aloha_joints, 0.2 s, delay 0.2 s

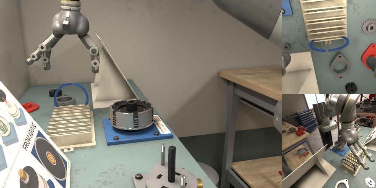R joints -1 51 -32 45 -6 99 -63, 788 -146 186, 11 -3 -99, 97 22 10, 135, tips 0 -80 176, 30 125 157, 0 78 178, -30 125 157. Torso joints 690. Base. Camera 424 640 332, 16 -95 -29, -99 -16 -2
[-0.022, 0.890, -0.552, 0.781, -0.104, 1.728, -1.106, 0.88, 0.000, -0.080, 0.176, 0.030, 0.125, 0.157, 0.000, 0.078, 0.178, -0.030, 0.125, 0.157, 0.690, 0.000, 0.000, 0.000]

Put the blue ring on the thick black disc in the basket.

[-0.227, 0.893, -0.692, 0.951, -0.158, 1.422, -0.972, 0.89, 0.000, -0.080, 0.175, 0.030, 0.125, 0.157, 0.000, 0.078, 0.178, -0.030, 0.125, 0.157, 0.690, 0.000, 0.000, 0.001]
